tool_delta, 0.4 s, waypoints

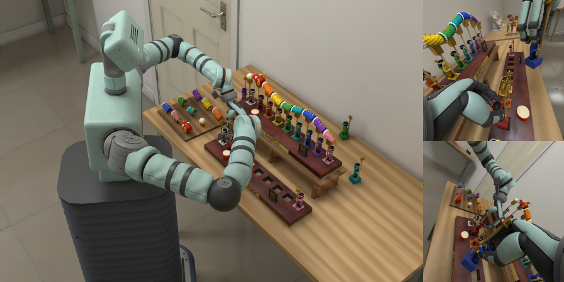R 80 1182 1310, -6 99 11, 12 -11 99, 14, tips 13 27 104, 20 53 105, 5 53 105. L 61 1260 1458, -27 86 -42, -95 -17 27, 14, tips 13 -26 104, 20 -53 105, 5 -52 104. Base. Camera 1381, -1 67 74, 100 2 0

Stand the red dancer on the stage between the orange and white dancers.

R500500500500500500487t500506499i499497500m501497499 L495492504491509489486t501492497i499507498m501503499 B500500500
